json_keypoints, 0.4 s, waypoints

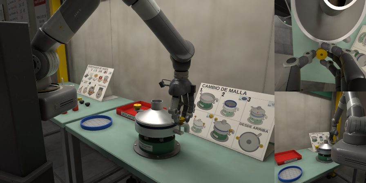R 342 -472 194, 0 0 -100, 96 -29 0, 31, tips 0 -24 174, 30 11 173, 0 30 178, -30 11 173. Base. Camera -535 -653 542, 89 38 -25, 39 -92 -2
{"arm": {"points": [342.0, -471.6, 314.1, 317.6, -464.7, 194.1, 366.6, -479.3, 194.1], "thumb": [0.0, -24.0, 174.4], "index": [30.3, 10.6, 173.0], "middle": [0.0, 30.4, 178.4], "ring": [-30.3, 10.5, 173.1]}, "base": [0.0, 0.0, 0.000]}

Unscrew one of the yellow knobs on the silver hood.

{"arm": {"points": [346.0, -474.0, 314.0, 330.6, -484.5, 194.0, 360.6, -462.6, 194.0], "thumb": [0.0, -19.5, 172.4], "index": [30.3, 10.5, 173.1], "middle": [0.0, 24.5, 177.4], "ring": [-30.3, 10.4, 173.1]}}
